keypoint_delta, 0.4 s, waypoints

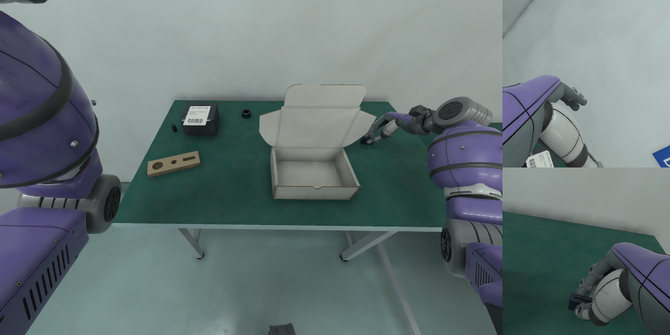R 402 411 470, -40 91 9, 22 0 97, 7, tips 14 34 124, 23 56 126, 6 57 125, -10 41 57. L -171 3 325, 44 14 89, 90 -9 -43, 96, tips 15 12 123, 23 -106 124, 6 -106 125, -10 -40 66. Base. Camera 457, 0 77 64, 100 0 0

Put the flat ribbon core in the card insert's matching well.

R489466438513504513502500499t503515495i499492497m500494497r500501498 L500500500t500500500i500500500m500500500r500500500
